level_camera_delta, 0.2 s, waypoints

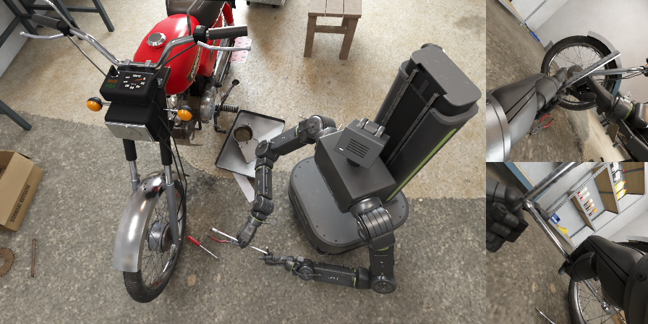R -99 1331 301, -37 85 -38, -40 -51 -76, 0, tips 9 45 99, 16 30 99, 5 39 52, -9 36 47, -18 35 42. L -11 1327 302, -54 -12 84, 84 -1 54, 0, tips 46 -84 66, 19 -39 46, 4 -38 44, -10 -36 39, -25 -37 43. Base. Camera 1551, -7 88 47, 100 7 0

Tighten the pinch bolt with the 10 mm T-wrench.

R509493481499505506500t512531473i508471470m500499501r500500500l500500500 L510493481523503494500t500500500i500498500m500497500r500498499l500499499
